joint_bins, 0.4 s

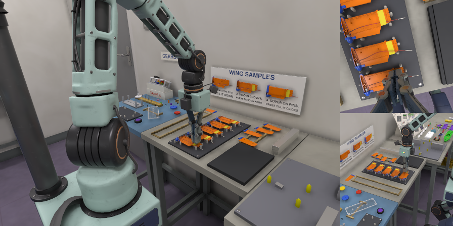R joints -40 10 -35 128 9 42 -1, 391 46 37, 3 0 -100, 0 -100 0, 1. Torso joints 208. Base. Camera -116 -423 423, 59 71 -38, 75 -66 -7

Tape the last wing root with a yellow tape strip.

131 136 129 126 134 128 122 0 128 128 128 128
